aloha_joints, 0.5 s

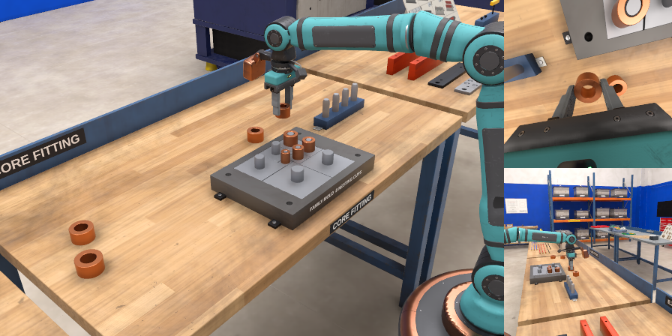R joints -8 9 90 0 81 9, 742 92 957, 0 -1 -100, 2 100 -1, 45. Camera -150 1231 1619, 57 -64 -51, -75 -66 -2
[-0.136, 0.152, 1.567, -0.007, 1.418, 0.157, 0.41]

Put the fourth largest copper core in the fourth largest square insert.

[-0.320, 0.075, 1.588, -0.004, 1.477, 0.340, 0.32]
